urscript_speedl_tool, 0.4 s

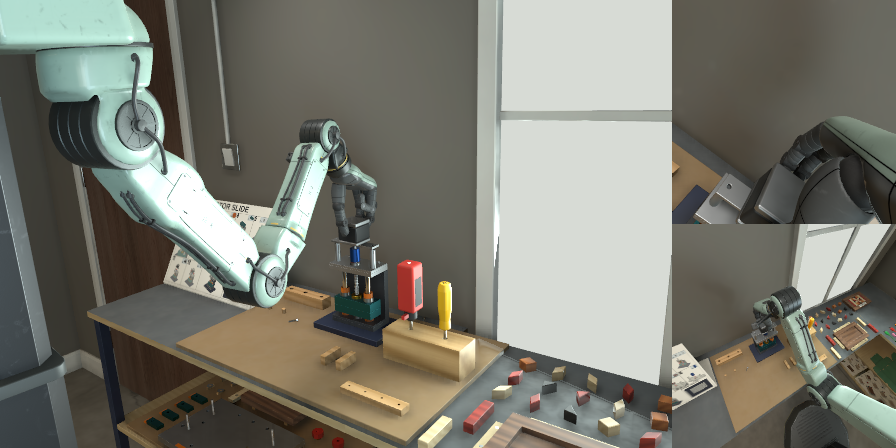R 22 357 1326, 0 100 0, 63 0 78, 50, tips 20 24 148, 31 93 150, 8 93 150, -14 51 68. Base. Camera 641, -1 26 97, 100 6 0

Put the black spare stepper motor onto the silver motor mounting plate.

speedl(in_tool([0.000, 0.001, 0.012, -0.01, 0.00, 0.00]), a=5)
rq_move(178)
set_thumb([0.000, 0.000, 0.000])
set_index([0.000, 0.000, 0.000])
set_middle([0.000, 0.000, 0.000])
set_ring([0.000, 0.000, 0.000])
set_base([0.000, 0.000, 0.000])
